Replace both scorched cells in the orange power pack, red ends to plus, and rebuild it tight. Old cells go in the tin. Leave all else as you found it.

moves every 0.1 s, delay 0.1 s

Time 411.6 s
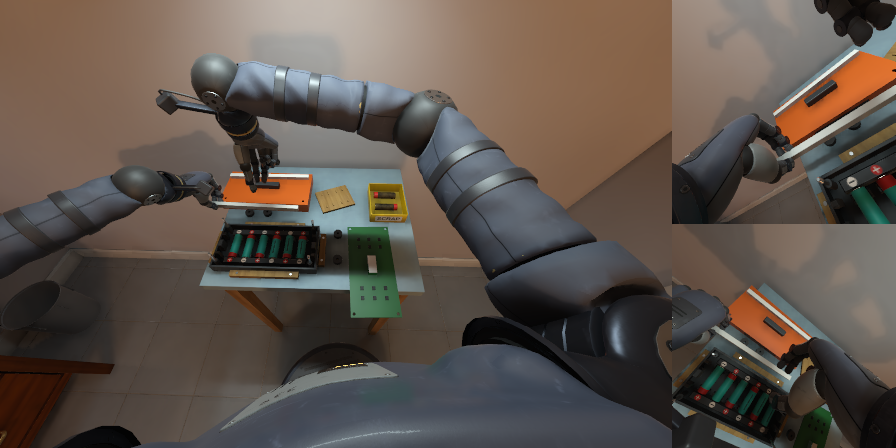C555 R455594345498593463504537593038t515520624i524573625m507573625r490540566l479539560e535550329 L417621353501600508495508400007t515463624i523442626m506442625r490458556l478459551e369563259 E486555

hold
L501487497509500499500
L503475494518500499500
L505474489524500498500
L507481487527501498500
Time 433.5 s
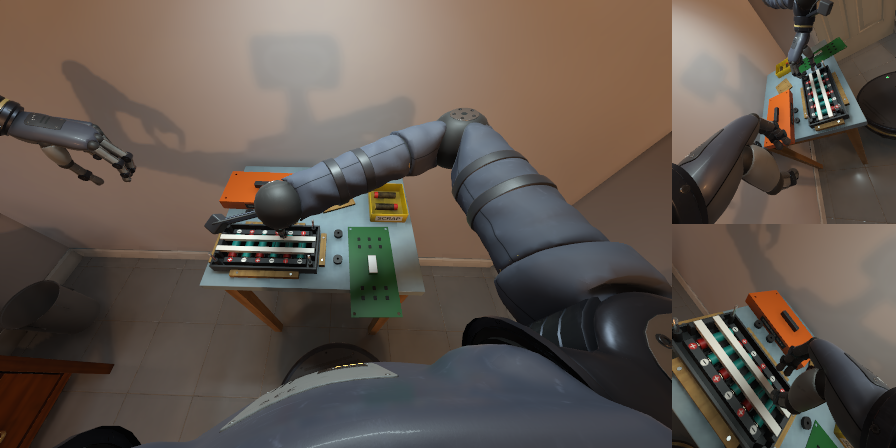C555 R473614326500600501456499590028t515525625i524568626m507568626r490540565l479539559e566557330 L382584340500600501405500470038t515479624i523427626m506427625r490460566l479461560e369554261 E486555

R563501484500467499500
R562500484500467500500
R559501485499470500500
R555501486499472499500e567484449 Le500500499
R548506488499473500500e551487452 Le499500500
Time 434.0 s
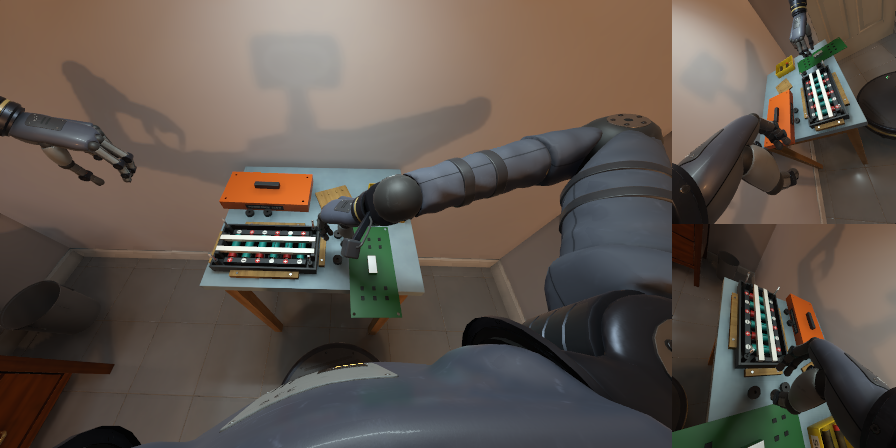C555 R506615317500600501413500550028t515525625i524568626m507568626r490540566l479539560e610550308 L382584340500600501405500470038t515479624i523427626m506427625r490460566l479461560e369554261 E486555

R539514491499474500500
R534522493499475500500
R524528496500478500500
R511533499500483500500
R503525500500490499500
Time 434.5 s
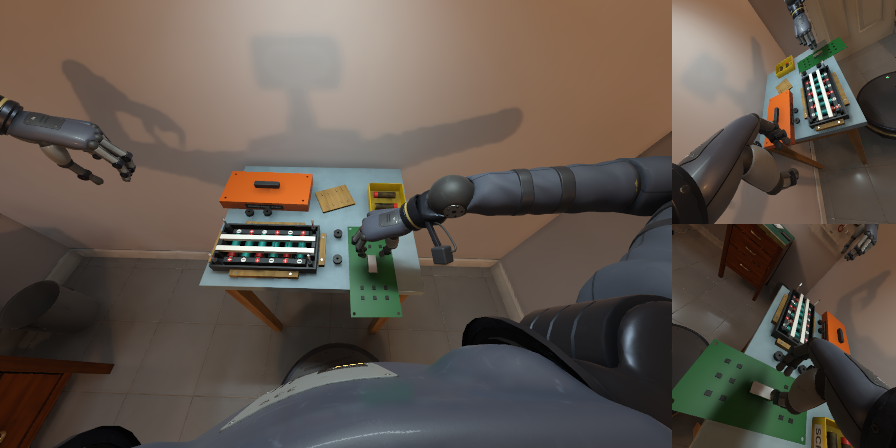C555 R524624312499600500400499508028t515525625i524568626m507568626r490540566l479539560e621551295 L382583340500600501405500470038t515479624i523427626m506427625r490460566l479461560e369553261 E486555

hold
hold
hold
hold
hold
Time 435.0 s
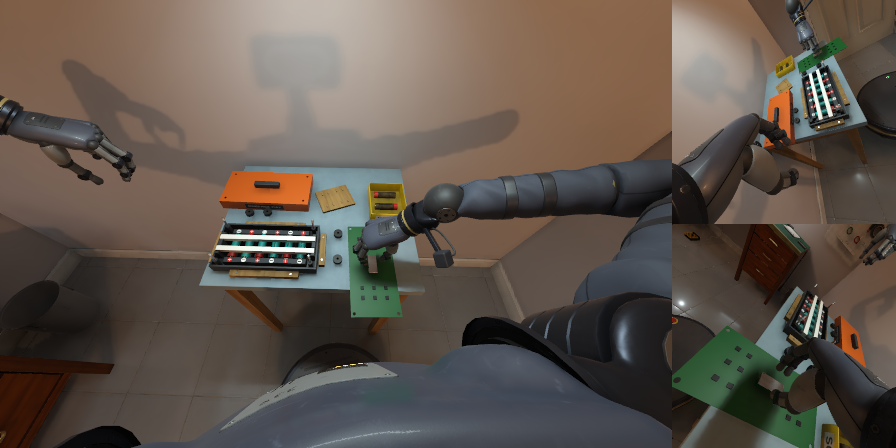C555 R524629312500600500400500502028t515525625i524568626m507568626r490540566l479539560e620552296 L382584340500600501405500470038t515479624i523427626m506427625r490460566l479461560e369553261 E486555

R500508500500499500500t500495500i500505500m500505500
R500515500
R500519500
R500519500e495503507
R500513500
